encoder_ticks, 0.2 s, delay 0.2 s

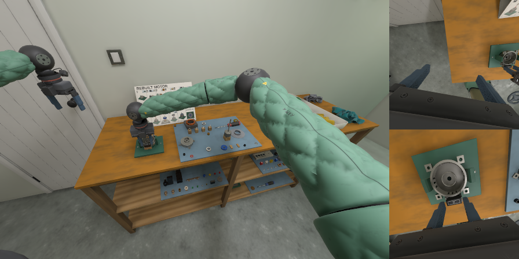R joints 97 -5 -107 87 -82 72 -109, 653 323 936, 0 0 -100, 32 -95 0, 42. L joints 130 82 -121 102 97 -97 19, 657 652 1148, 0 0 -100, 0 -100 0, 110. Torso joints 690. Camera 149 16 1461, 78 5 -63, 7 -100 1
3155,1994,825,3041,1116,2868,812,42,3528,2977,673,3210,3149,941,2269,110,690

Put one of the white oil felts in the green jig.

3193,2058,850,3103,1137,2893,804,42,3529,2975,674,3210,3149,939,2270,110,689
